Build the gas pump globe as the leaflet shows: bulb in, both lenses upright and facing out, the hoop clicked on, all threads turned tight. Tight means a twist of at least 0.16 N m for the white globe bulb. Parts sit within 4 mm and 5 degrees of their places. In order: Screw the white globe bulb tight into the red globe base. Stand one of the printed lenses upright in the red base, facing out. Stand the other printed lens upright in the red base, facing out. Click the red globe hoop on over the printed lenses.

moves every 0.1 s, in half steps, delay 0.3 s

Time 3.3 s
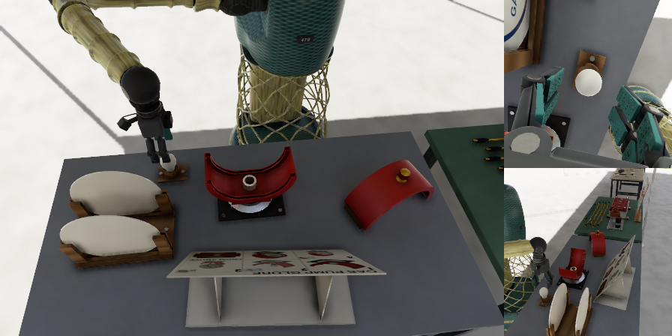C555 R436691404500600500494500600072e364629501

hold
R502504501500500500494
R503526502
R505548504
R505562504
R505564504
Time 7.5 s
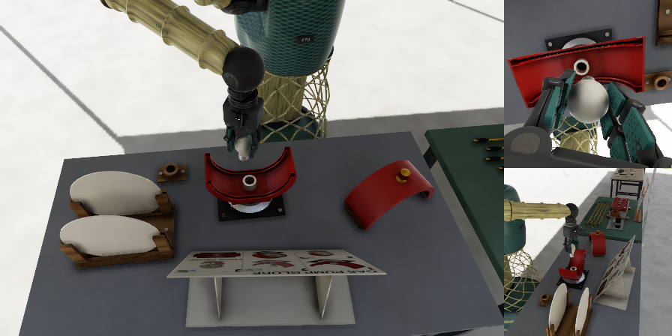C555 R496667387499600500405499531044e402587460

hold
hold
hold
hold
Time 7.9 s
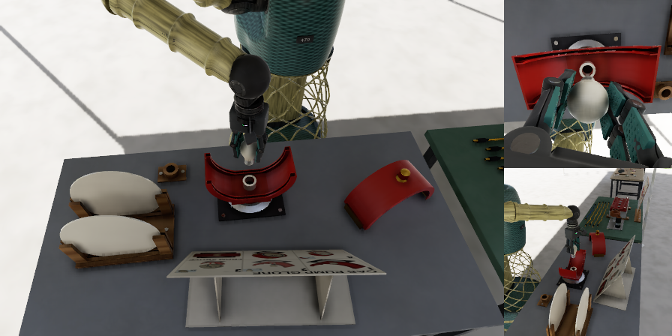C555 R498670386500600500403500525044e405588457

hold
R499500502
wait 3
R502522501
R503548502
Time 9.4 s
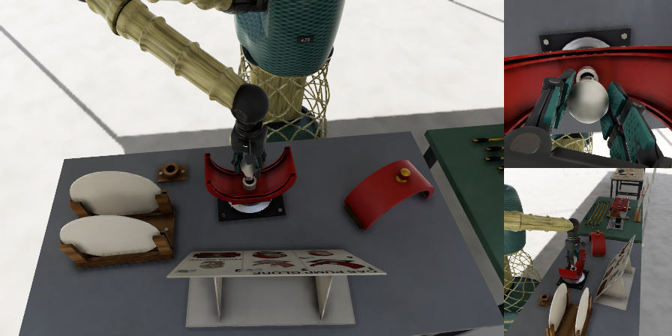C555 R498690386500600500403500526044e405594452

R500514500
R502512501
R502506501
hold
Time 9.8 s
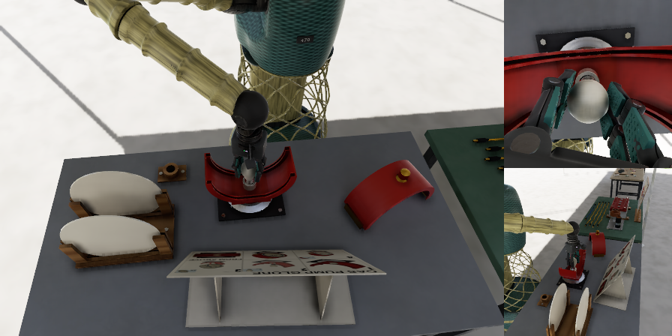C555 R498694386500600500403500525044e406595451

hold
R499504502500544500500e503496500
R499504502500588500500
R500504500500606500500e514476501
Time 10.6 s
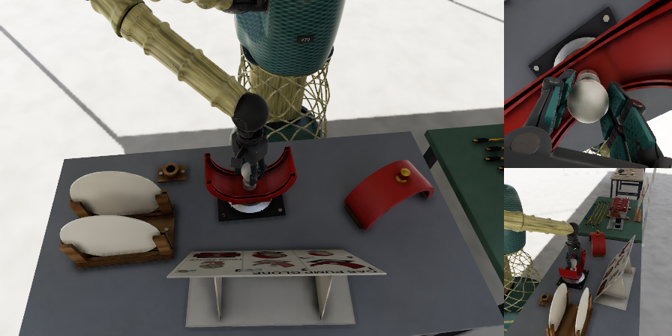C555 R499696386500600500435500576044e408592451

R500504500500608500500
R500504500500608500500e525466504
R500504500500608500500
R500504500500608500500e532462502
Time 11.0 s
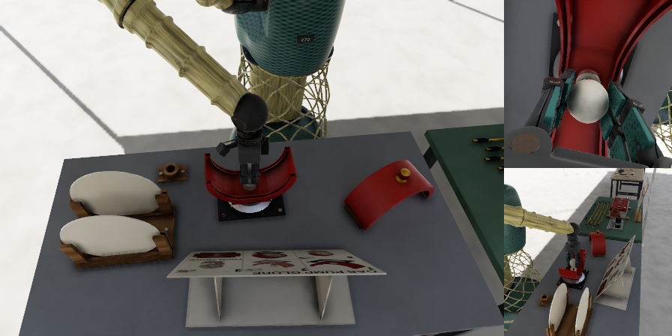C555 R499696386500600500509500600044e412586452

R502502501502610501500
R502502501502612501500e542458502
R502502501500614500500
R502502501501612498500e551454507
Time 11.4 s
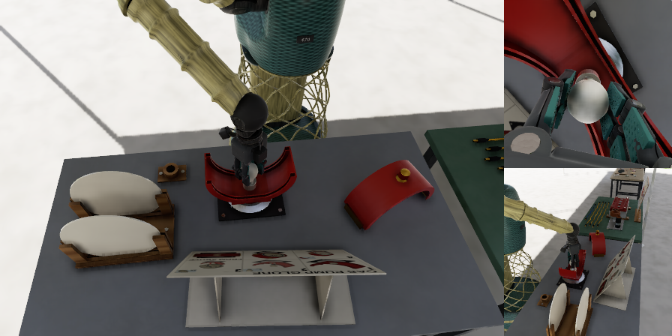C555 R498696386500600499578500563044e418578453

R502502501501612498500e558452505
R502502501500596500500
R502502501500566500500e539472502
R500502500500544500500
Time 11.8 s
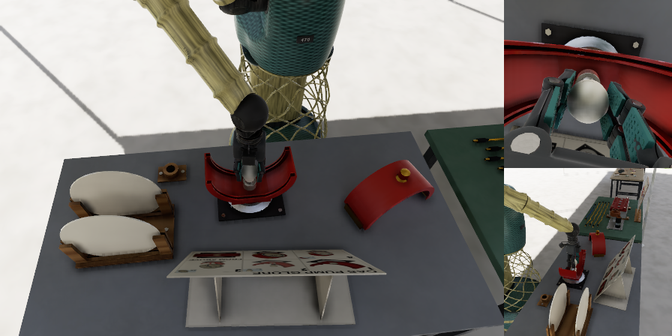C555 R498696386500600500599500484044e428568454

R500502500500538500500
R502502501500536500500
R502502501500536500500e522486502
R502502501500552500500
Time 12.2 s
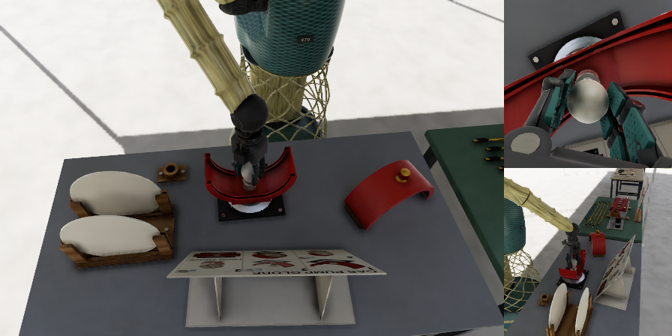C555 R498696386500600500580500441044e436561455

R502502501500582500500e560468504
R502502501500604500500
R502502501500612500500e591460508
R502502501502612501500
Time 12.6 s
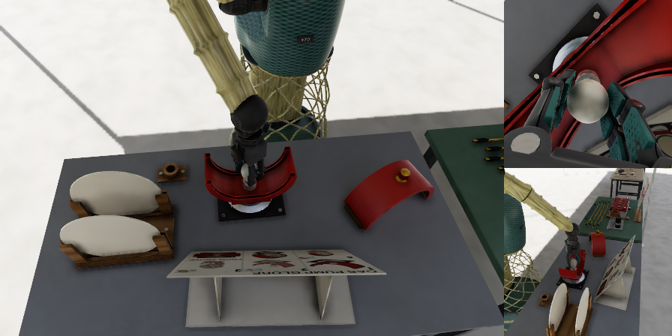C555 R498696386500600500554500416044e443557455

R502502501502610501500e598468505
R502502501502612501500e596474504
R502502501502612501500
R503502502502604501500e589488504
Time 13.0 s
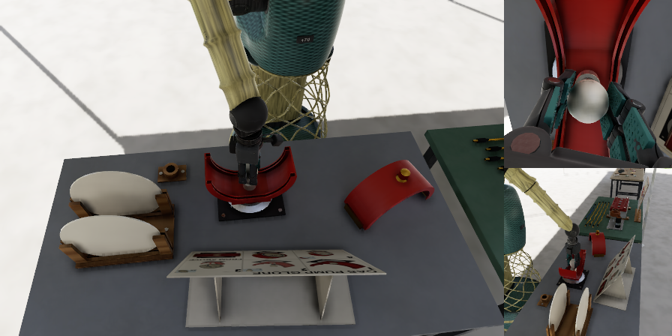C555 R498696386501600500474500403044e460549457

R503502502502590501500
R503504502503578500500e592496503
R503504502503574500500e626500505
R503504502503568500500e646508505
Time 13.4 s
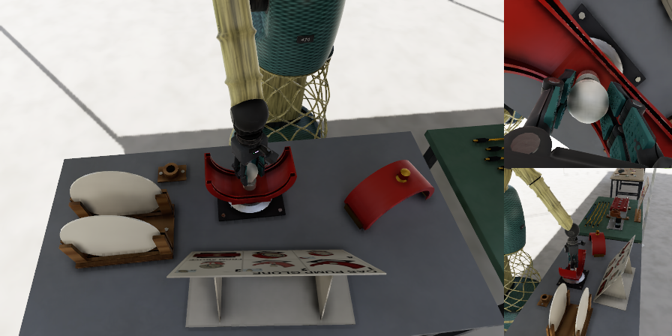C555 R498696386500600499417500444044e479544459

R503504502502566501500e657520507
R503504502502558501500e647530507
R504504501500532503500
hold
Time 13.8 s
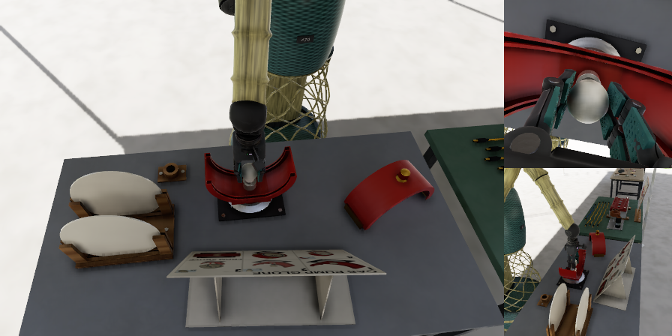C555 R498696386501600500400501496044e502543460

hold
R500500500500500500500
R500500500
hold
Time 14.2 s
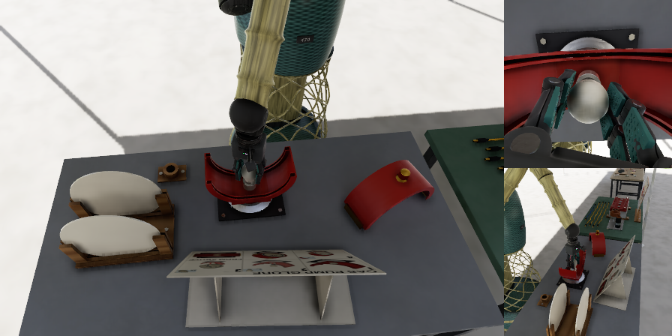C555 R498696386501600499403501523044e521547462

hold
R500500500500498500511
hold
hold
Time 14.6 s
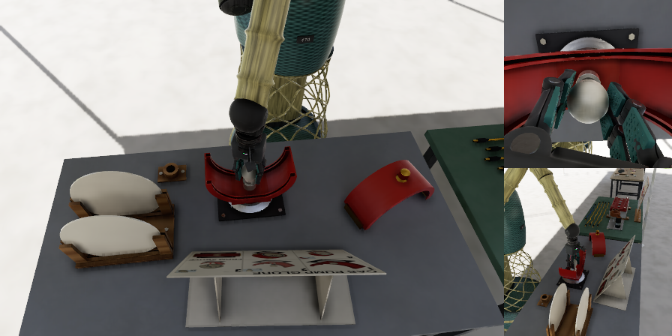C555 R498696386501600500403501524044e521547462

hold
R500500500500492500500
R502502501500456503500
R504502501500416503500
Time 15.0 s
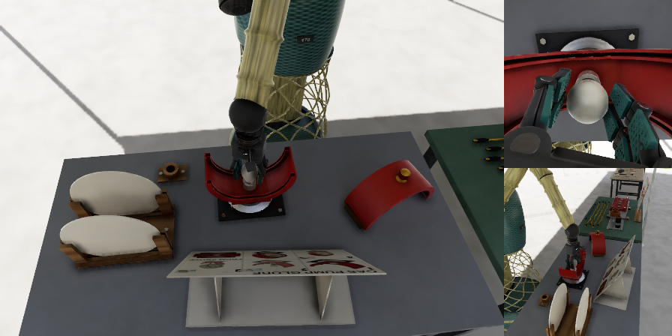C555 R498696386501600499403501523055e520547461

R504500501500398500500e418484494
R502500501500394500500
R499500502500394500500e410490495
R502498501500394500500
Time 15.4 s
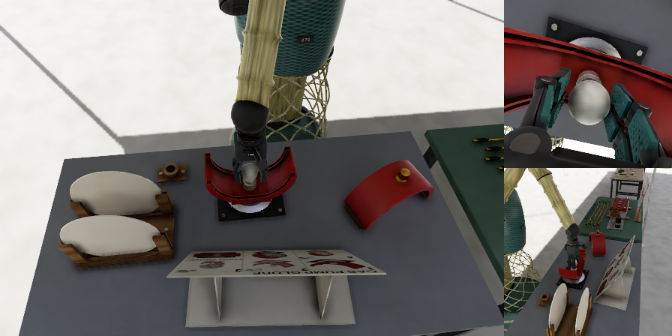C555 R499697386500600500402500482055e515545461

R500498500500394500500
R500498500500394500500e411502494
R500500500500394500500
R500500500500394500500
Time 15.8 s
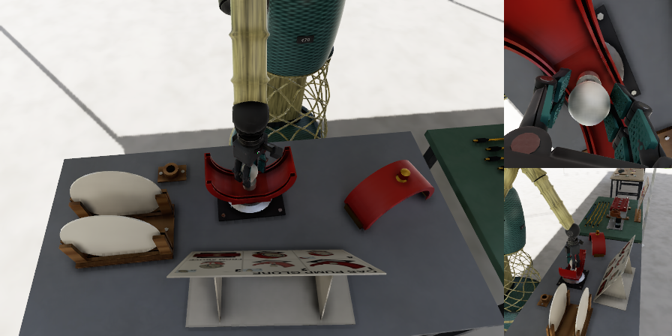C555 R499697386500600500444500417055e496543460

R500500500500396500500e409516492
R500498500500396500500
R497500500500394500500
R500500500500394500500e411528491
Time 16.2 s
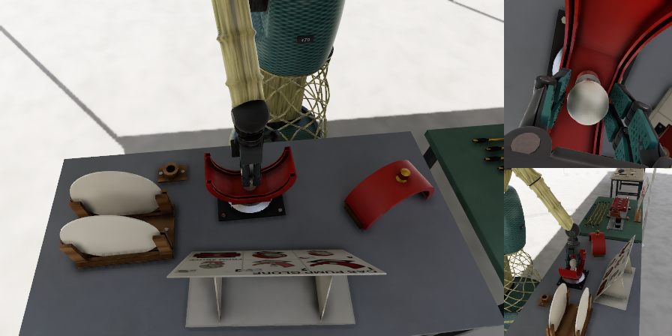C555 R499697386500600500521500402055e478544459

R502500501500394500500
R500500500500396500500
R499500502500396500500e417544493
R500498500500394500500
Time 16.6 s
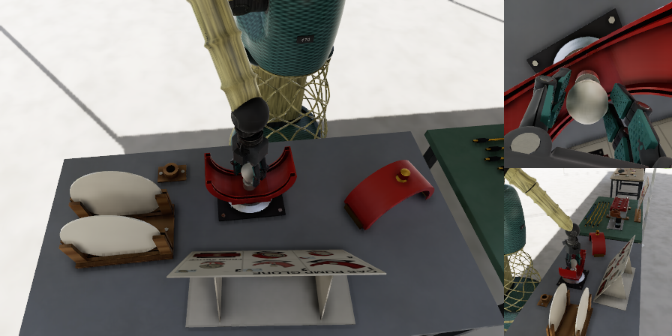C555 R499696386500600500584500447055e459549457

R500500500500396500500e422548492
R500500500500394500500
R500500500500394500500
R500500500500394500500e439550493
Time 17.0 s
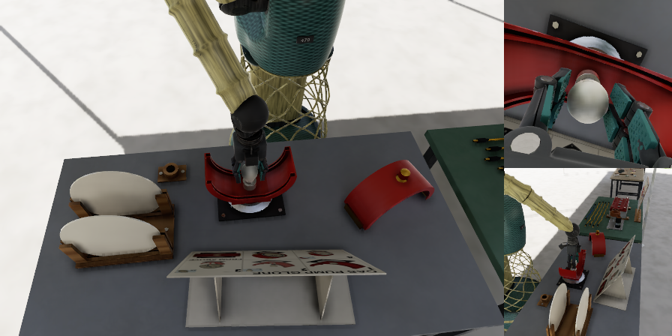C555 R498696386500600500598500522055e441558455

R502500501500396500500
R500500500500396500500e451548494
R500500500500394500500
R500500500500394500500e461544495
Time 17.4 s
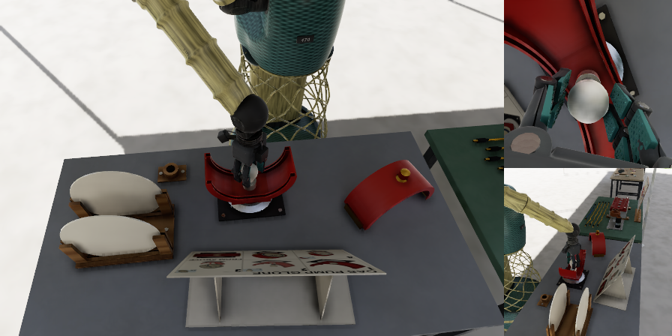C555 R498696386500600500553500585055e427568454

R502500501500394500500
R502500501500394500500e468540495
R500500503500394500500
R499500502500394500500e472538496
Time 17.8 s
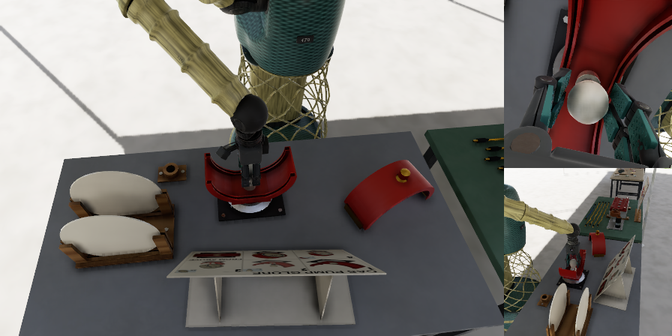C555 R498696386500600500477500597055e418578452

R500500500500394500500
R501500498500402500500e480532497
R502500501500438500500
hold
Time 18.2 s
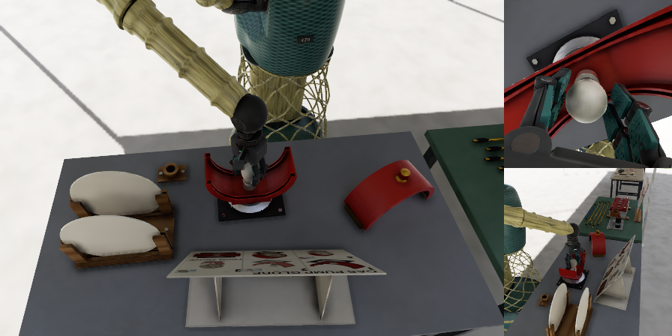C555 R498696386500600500414500551055e412586451

hold
R503498500500500500481
hold
R500500500
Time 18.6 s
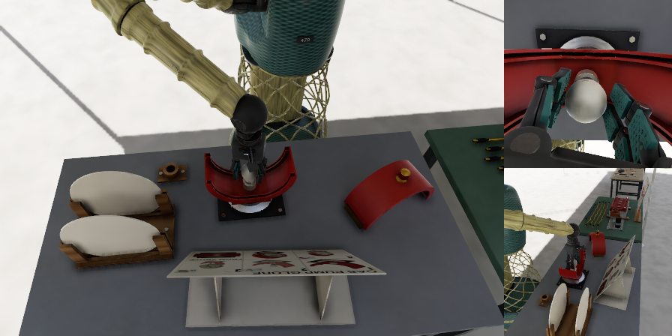C555 R498697386500600500401500516055e409591451

hold
R499502502500508500500
R497502500500546500491
R497502500500584500500e512476504
